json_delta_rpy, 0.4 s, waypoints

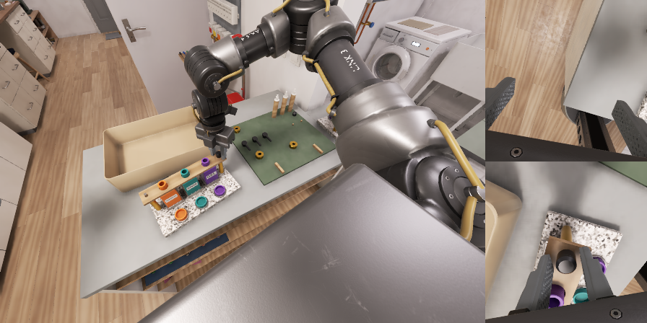R 482 -191 133, 0 1 -100, -84 -53 -1, 31. L 523 357 268, 0 0 -100, 0 -100 0, 110. Base. Head -34 53. Camera 112 -42 604, 50 -34 -80, -56 -83 0

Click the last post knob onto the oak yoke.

{"right": {"position": {"x": 3.5, "y": -22.4, "z": 27.7}, "rotation": {"roll": -1.0, "pitch": -0.6, "yaw": 1.5}, "grip": 0.34}, "left": {"position": {"x": 0.0, "y": -0.1, "z": 0.0}}}
